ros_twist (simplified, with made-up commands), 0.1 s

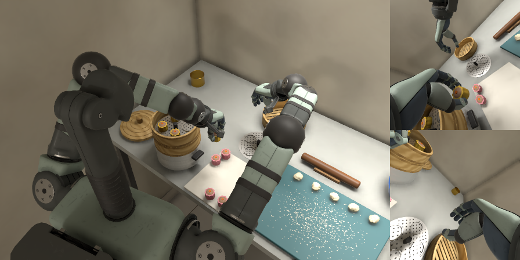R 661 -99 160, 6 12 -99, 50 86 13, 30, tips 12 18 104, 18 60 105, 3 61 105, -11 61 102. L 479 -20 172, 0 0 -100, -100 6 0, 23, tips 12 -20 104, 20 -55 105, 5 -56 105, -9 -36 49. Base. Camera -239 -384 1022, 60 36 -72, 45 -89 -7

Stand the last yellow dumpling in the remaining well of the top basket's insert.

right_twist: {linear: {x: 0.000, y: 0.000, z: 0.000}, angular: {x: 0.00, y: 0.00, z: 0.00}}
right_gripper: {position: 0.030}
right_thumb: {thumb_x: 0.000, thumb_y: 0.000, thumb_z: 0.000}
right_index: {index_x: 0.000, index_y: 0.000, index_z: 0.000}
right_middle: {middle_x: 0.000, middle_y: 0.000, middle_z: 0.000}
right_ring: {ring_x: 0.000, ring_y: 0.000, ring_z: 0.000}
left_twist: {linear: {x: 0.042, y: 0.148, z: 0.106}, angular: {x: -0.01, y: 0.00, z: 0.67}}
left_gripper: {position: 0.008}
left_thumb: {thumb_x: 0.000, thumb_y: 0.000, thumb_z: 0.000}
left_index: {index_x: 0.000, index_y: 0.000, index_z: 0.000}
left_middle: {middle_x: 0.000, middle_y: 0.000, middle_z: 0.000}
left_ring: {ring_x: 0.000, ring_y: 0.000, ring_z: 0.000}
cmd_vel: {linear: {x: 0.000, y: 0.000}, angular: {z: 0.00}}
